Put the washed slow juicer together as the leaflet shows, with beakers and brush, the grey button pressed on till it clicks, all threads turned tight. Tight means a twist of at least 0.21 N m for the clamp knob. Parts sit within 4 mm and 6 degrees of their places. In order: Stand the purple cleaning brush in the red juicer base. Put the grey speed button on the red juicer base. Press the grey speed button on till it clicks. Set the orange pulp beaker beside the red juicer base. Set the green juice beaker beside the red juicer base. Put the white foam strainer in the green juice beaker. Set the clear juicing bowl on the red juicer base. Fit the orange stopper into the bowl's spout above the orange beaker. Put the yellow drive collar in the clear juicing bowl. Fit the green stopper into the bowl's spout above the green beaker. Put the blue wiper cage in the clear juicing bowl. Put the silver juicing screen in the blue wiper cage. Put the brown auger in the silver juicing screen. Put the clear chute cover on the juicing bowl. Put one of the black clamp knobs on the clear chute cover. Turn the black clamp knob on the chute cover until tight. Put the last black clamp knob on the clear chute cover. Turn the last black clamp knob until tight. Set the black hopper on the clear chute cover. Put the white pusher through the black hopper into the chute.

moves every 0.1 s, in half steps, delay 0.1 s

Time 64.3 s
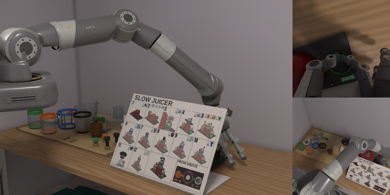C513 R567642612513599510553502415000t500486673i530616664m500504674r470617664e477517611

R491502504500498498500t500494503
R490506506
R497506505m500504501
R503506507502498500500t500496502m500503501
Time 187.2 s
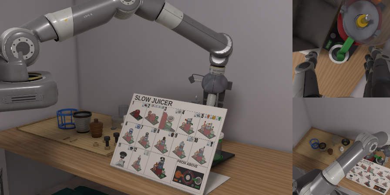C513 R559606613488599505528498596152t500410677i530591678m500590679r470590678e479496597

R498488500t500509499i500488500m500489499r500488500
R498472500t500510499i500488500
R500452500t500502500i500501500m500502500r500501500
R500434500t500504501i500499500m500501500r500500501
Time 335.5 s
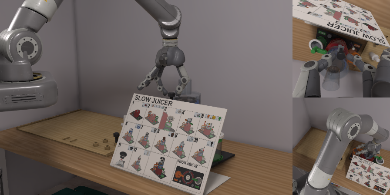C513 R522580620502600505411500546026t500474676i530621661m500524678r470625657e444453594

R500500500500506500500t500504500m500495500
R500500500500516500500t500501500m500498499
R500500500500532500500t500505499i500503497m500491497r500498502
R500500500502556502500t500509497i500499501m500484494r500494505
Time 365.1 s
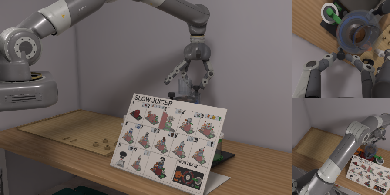C513 R551580649499600500402499518023t500475676i530624657m500522678r470624657e467482606

R500500500500558500500t500513495i500493506m500480492r500493506
R500500500498584500500i500492506r500493506
R498500500498596500500t500513495i500492506m500480492r500492506e486506526
R498498500500598500500t500513496i500492506r500492506
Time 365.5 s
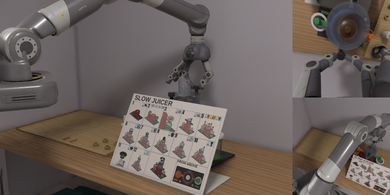C513 R551580649500600500435500576020t500476675i530614665m500520677r470615665e465483609

R498498500500598500500i500492505r500492506
R500500498500600500500i500492505r500492505
R500500498500600500500i500492505e487510524
R498498500500596500500i500492505r500498501
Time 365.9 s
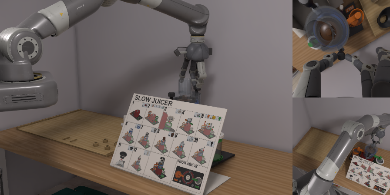C513 R551580649500600500496500600020t500477675i530606670m500520678r470606671e463485614

R498498500500568500500i500492505r500496502
R498500500500528500500i500492504r500495503
hold
hold
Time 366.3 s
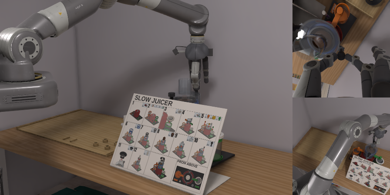C513 R551580649500600500526500596020t500477675i530596676m500520678r470601674e462486616

R498498500500492500500t500508497m500487495
R498498498500482500500t500502499i500501500m500497499r500501499
R498500498500446500500t500499500i500502499m500501500r500502499
R500500500500408500500t500497500m500502500
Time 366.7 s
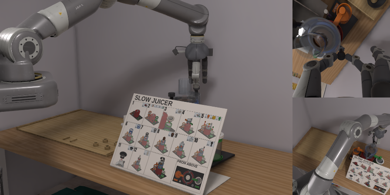C513 R551580649500600500497500600023t500476675i530597675m500523678r470602673e462485614

R500500500500394500500t500496500m500503500
R500500498500392500500e510494482
R500500500500392500500
R500498500500394500500i500512493m500502500r500510494
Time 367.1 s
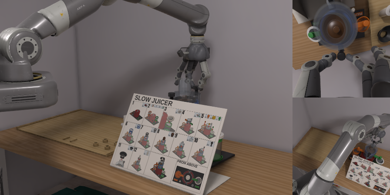C513 R551580649500600500431500572029t500473675i530598675m500525678r470603673e465483610

R500498500500396500500t500499500i500517490r500515489
R500498498500400500500i500516490r500515489
R500500500500434500500i500514490r500509493
R500500502500474500500i500511491
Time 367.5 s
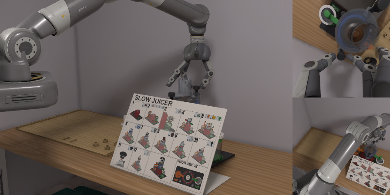C513 R551580649500600500401500512031t500472676i530615664m500526678r470615665e467482605

Rt500499500i500509493
Rr500505496
Rt500502500i500503498m500498500r500505495
R500500498502502500500t500504500m500495500
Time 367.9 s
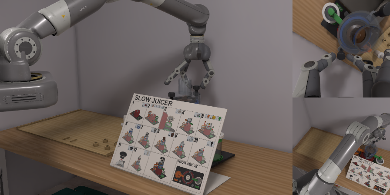C513 R551580649500600500401500510031t500471676i530625657m500526678r470621660e467482605

R500500500
R500500500500506500500t500504500m500495500
R500500500500510500500t500504500m500499500
R500500500500520500500t500501500m500497499
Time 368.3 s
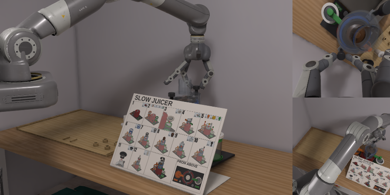C513 R551580649500600500401500514024t500475676i530625657m500522678r470620661e467482605

R500500500500536500500t500505498i500497502m500490496r500503498e491500514
R498500500500560500500t500510496i500493506m500482493r500499501
R498500500498584500500t500512495i500492506m500479492r500494504
R500500500498596500500t500513496i500492506r500491507
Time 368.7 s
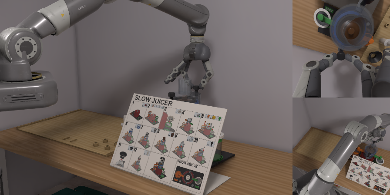C513 R551580649500600500417500556021t500476675i530619662m500520677r470619662e465483609

R500498500500600500500i500492506r500492506
R500498498500600500500t500512496i500492505r500492505
R500500500500598500500i500492505r500492505
R500498500500598500500i500492505r500493505e487510524
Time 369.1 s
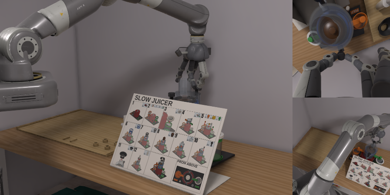C513 R551580649500600500478500598020t500476675i530609668m500520677r470608670e463484612

R498498500500596500500i500492505r500492505
R498498500500564500500i500492505r500495503
R498498500500524500500i500491504r500500499
Ri500493503r500500499
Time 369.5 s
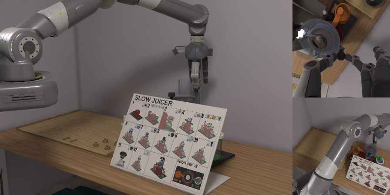C513 R551580649500600500526500596020t500476675i530600674m500520677r470602674e462485616

Ri500495502r500498501
Rt500510496m500484494r500496502
R500498498500494500500t500504499i500501500m500493498r500499501
R500500498500486500500t500499500m500501500r500502499
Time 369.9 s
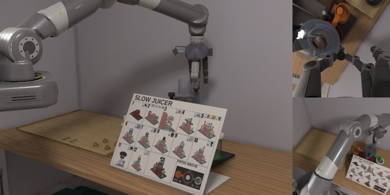C513 R551580649500600500524500597021t500476675i530596676m500521678r470600674e462485616

R500500498500454500500t500498500m500502500
R498500500500416500500t500497500m500503500
R500500500500396500500t500497500
R500500500500392500500e510494482
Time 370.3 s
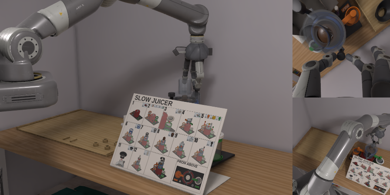C513 R551580649500600500470500595027t500473676i530597675m500524678r470602673e464484612

R500500500500392500500i500503498m500502500r500503498
R500500500500394500500t500499500i500515491m500502500r500512492
R500498498500396500500i500517490r500515490
R500498498500398500500t500499500i500516490r500516489
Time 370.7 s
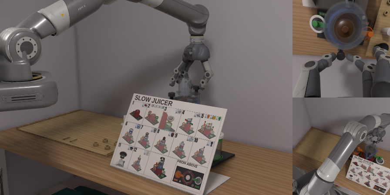C513 R551580649500600500410500543030t500472676i530609669m500526678r470611667e466482607

R500500500502424500500i500513491m500501500r500512491
R500500502502466500500i500511492r500507494
R500500500i500508494r500504497e497500505
Rr500502498
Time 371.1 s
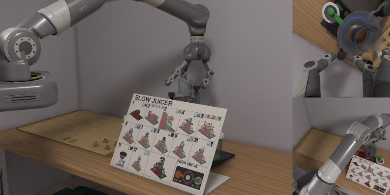C513 R551580649500600500400500510032t500471676i530623658m500526678r470622659e467482605

hold
Rt500501500i500501499
Rt500505500m500495500
R500500500500502500500
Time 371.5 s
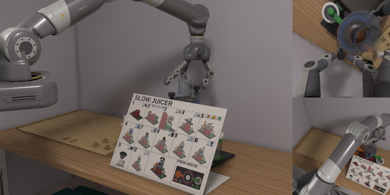C513 R551580649500600500401500511028t500473676i530624657m500525678r470624657e467482606

R500500500500504500500t500505500
R500500500500508500500t500499500m500496500
R500500500500518500500t500503499i500499501m500495498r500499501
R500500500500532500500t500508497i500495504m500487495r500494505
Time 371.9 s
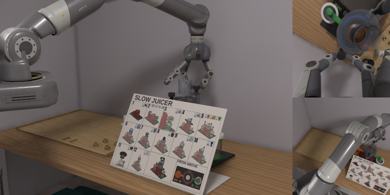C513 R551580649500600500402500521023t500475676i530624657m500521678r470624657e467482606

R500500500500556500500t500514495i500493506m500481492r500493506
R500500500498580500500i500493506m500482493r500492506
R500498500498594500500i500492506m500482493r500492506
R498498500500600500500i500492506r500492506
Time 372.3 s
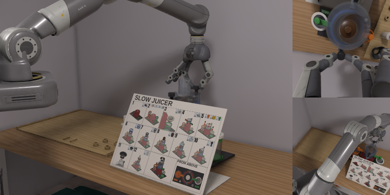C513 R551580649500600500426500567020t500476675i530617664m500520677r470616664e465483609

R498498498500600500500i500492506r500492505e487506522
R498498498500598500500i500492505r500492505
R498498500500598500500i500492505r500492505
R498498500500598500500i500495503r500492505
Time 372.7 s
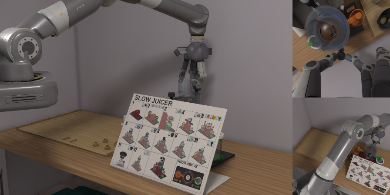C513 R551580649500600500493500600020t500476675i530606671m500520677r470606670e463484614

R500498500500572500500i500494503r500492505
R500498500500532500500
hold
R498498500i500495502
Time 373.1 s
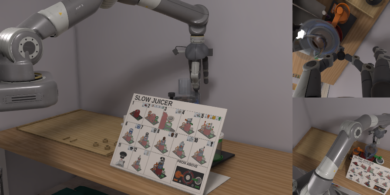C513 R551580649500600500526500596020t500476675i530600674m500520677r470599675e462485615

Rm500483494
R498498500500496500500t500506498i500499501m500492497
R498498500500490500500t500499500i500503499m500500501
R498498500500462500500t500498500m500501500e502498498
R498500500500422500500t500497500m500502500
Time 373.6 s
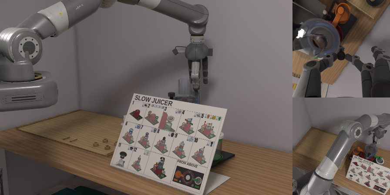C513 R551580649500600500513500599024t500475675i530600674m500522678r470598675e462485615

R500500498500398500500m500502499
R502500498500390500500t500498500
R502500498500392500500
R500500500500396500500i500503498m500501500r500504498e510496484
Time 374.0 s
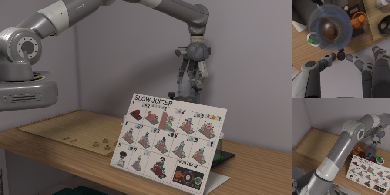C513 R551580649500600500445500584027t500473675i530600674m500524677r470598675e465483610

R498498500500396500500i500512493m500502500r500513492
R498500500500396500500t500499500i500516490m500502501r500519488
R500500500500416500500i500516489m500502501r500518487
R502500500500458500500i500511491r500512491
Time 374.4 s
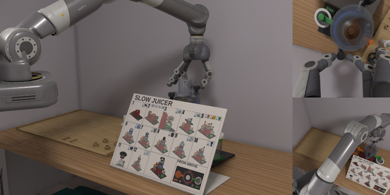C513 R551580649500600500402500521030t500472676i530613667m500526678r470613667e467482606

Ri500509493r500505495
Ri500506495r500505496
Rr500505496
Rt500504500i500502498m500495500r500507494
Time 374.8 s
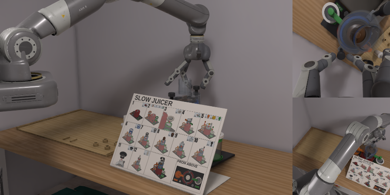C513 R551580649500600500401500511031t500471676i530624658m500526678r470618663e467482606

hold
R500500500500504500500t500504500m500495500r500503497
R500500500500506500500t500504500m500496500
R500500500500514500500t500501500m500497499
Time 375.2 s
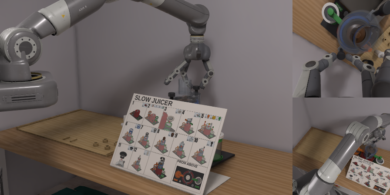C513 R551580649500600500401500513024t500475676i530625657m500522678r470623658e467482606

R500500500500530500500t500505498i500496504m500490496r500499500
R500500500500550500500t500510496i500493506m500482493r500497503
R500500498500576500500t500513495i500493506m500480492r500494505
R500498498500592500500i500492506r500493505e487504522
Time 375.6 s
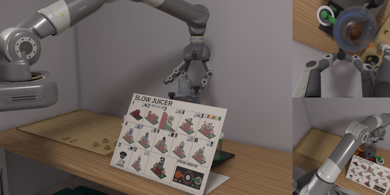C513 R551580649500600500413500550020t500476675i530619662m500520677r470618663e466483608

R498498500500596500500i500492506r500492506
R498498500500598500500i500492506
R498498500500598500500i500492505r500494504
R498498500500598500500i500492505r500497502
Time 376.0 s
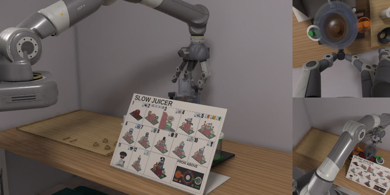C513 R551580649500600500461500592020t500476675i530612667m500520677r470611668e464484612

R498500500500598500500i500492505r500498501e487510524
R498498500500578500500i500492505r500498501
R498498500500538500500i500493504r500497502
R498498498500510500500r500496502
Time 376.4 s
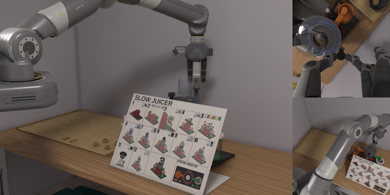C513 R551580649500600500524500597020t500476675i530601674m500520677r470606671e462485616

hold
Ri500498501
R500500500500496500500t500507498i500499500m500489496
R500500500500492500500t500501500i500501500m500499500r500502499
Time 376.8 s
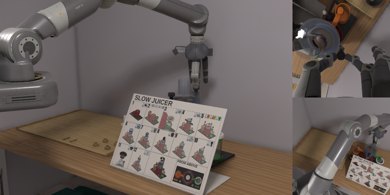C513 R551580649500600500524500597020t500476675i530598675m500520677r470603673e462485616

R498498500500470500500t500499500m500501500
R498498500500430500500t500497500m500502500
R498500500500402500500t500497500m500502500
R500500500500392500500i500499500
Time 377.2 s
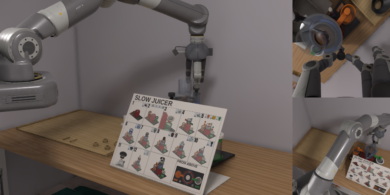C513 R551580649500600500487500599025t500474675i530600675m500523678r470605672e463484612

R502500498500392500500e510494482
R502498500500392500500i500511493m500503500r500509494
R500500500500392500500t500499500i500515491r500513491
R500500498500392500500i500516490r500514490
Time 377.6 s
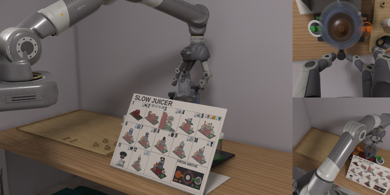C513 R551580649500600500412500548029t500472676i530608670m500525678r470612667e466483608

R500500500500414500500t500499500i500513490r500511492
R500500500500458500500i500509492r500507494
R500500500500490500500i500508493r500504496
Rr500504496
